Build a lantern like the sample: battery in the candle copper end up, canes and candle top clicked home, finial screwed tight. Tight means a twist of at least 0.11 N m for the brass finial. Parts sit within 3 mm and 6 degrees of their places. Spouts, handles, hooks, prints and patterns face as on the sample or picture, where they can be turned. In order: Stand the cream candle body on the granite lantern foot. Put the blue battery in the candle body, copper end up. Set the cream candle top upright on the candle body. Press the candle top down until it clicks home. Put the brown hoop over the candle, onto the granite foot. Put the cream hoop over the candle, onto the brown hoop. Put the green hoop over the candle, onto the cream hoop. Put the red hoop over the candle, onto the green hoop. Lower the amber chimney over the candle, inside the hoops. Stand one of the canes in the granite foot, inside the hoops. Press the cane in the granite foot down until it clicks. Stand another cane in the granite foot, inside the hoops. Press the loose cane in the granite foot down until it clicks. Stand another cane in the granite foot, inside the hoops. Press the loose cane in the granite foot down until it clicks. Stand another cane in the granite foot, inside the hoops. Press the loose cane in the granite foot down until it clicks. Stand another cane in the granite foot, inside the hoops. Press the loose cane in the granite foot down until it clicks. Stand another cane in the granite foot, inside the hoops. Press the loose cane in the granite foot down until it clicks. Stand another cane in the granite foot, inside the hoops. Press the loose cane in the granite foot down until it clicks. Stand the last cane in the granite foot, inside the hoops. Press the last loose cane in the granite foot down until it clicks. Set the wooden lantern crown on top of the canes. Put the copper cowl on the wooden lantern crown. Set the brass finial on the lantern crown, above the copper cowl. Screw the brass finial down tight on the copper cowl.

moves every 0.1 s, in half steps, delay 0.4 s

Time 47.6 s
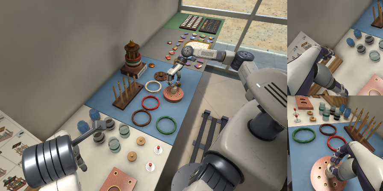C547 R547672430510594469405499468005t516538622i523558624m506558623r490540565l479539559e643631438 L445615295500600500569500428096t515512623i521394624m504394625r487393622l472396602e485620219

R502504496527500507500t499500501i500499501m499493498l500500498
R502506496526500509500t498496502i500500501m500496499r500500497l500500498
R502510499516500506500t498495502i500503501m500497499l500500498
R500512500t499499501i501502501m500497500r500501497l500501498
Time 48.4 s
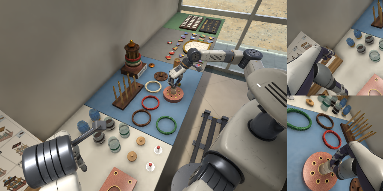C547 R547672429500600500405500468000t516541622i522552623m506555623r490540558l479540553e650629436 L445615295500600500569500428096t515512623i521394624m504394625r487393622l472396602e485620219

R498526501t499498501i500501501r500499503l501499503
R498530501r500499503
R498534501t499497501i500502501l501499502
R501538502r500500502l500500502
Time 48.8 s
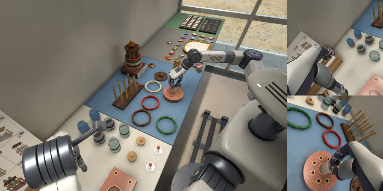C547 R547673429499600500405499468002t516538623i523555624m506556624r490542558l478541553e650630436 L445615295500600500569500428096t515512623i521394624m504394625r487393622l472396602e485620219

R498504504500500500500
R500502503499500498500m500500501
Rr500500501
R500506500l501500501
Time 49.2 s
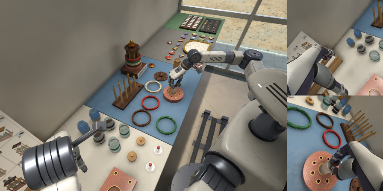C547 R547673429499600501405499468003t516538623i523554625m506556624r490541562l479539556e650630436 L445615294500600500569500428096t515512623i521394624m504394625r487393622l472396602e485620219

hold
hold
R500490500499500498500
R500476500t499498500i501503500m500503500r500499501
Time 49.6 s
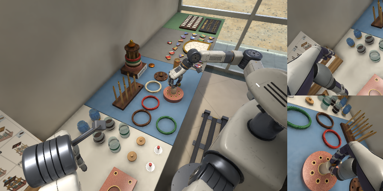C547 R547673430499600500405500468006t516535624i523555625m506556625r490541563l478540557e650630436 L445616295500600500569500428096t515512623i521394624m504394625r487393622l472396602e485620219

R500462500t500494500i501508500m500508500l500500501
R500462500t500490501i500512500m500512500r500500502l500500502
R500474500i500511500m500510500r500500502
Rl500499501
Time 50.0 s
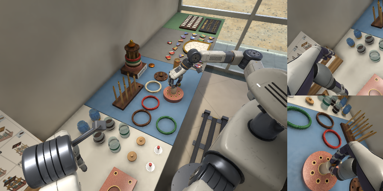C547 R547671429500600500405500468007t515535624i523557625m506557625r490541564l479540558e650629436 L445616295500600500569500428096t515512623i521394624m504394625r487393622l472396602e485620219

hold
hold
hold
Rt500498500i500503500m500501500
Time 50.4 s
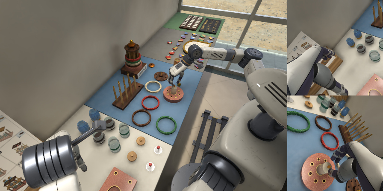C547 R547666429500600500405500468029t515525625i524569625m506569625r490540566l479539560e650628436 L445615295500600500569500428096t515512623i521394624m504394625r487393622l472396602e485620219

Rt500484502i500519500m500511501r500500504l500500501
Rt499463497i499540493m500529498r498509529l501500515
Rt500449487i498549486m499545491r496544547l497521540
Rt498456481i497540482m498547483r494580535l490561539
Rr499579508l490585506
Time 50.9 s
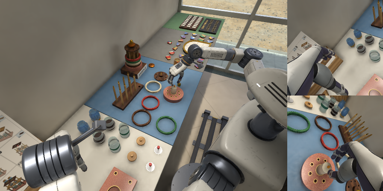C547 R547666429500600500405500468032t515523625i524572625m506570625r490540566l479539560e650628436 L445615295500600500569500428096t515512623i521394624m504394625r487393622l472396602e485620219

Rt501489490m499516490r502548491l493564485
Ri500503498r503519491l499528481
Rl501507492
R494498495t500503503r500498503l502499501
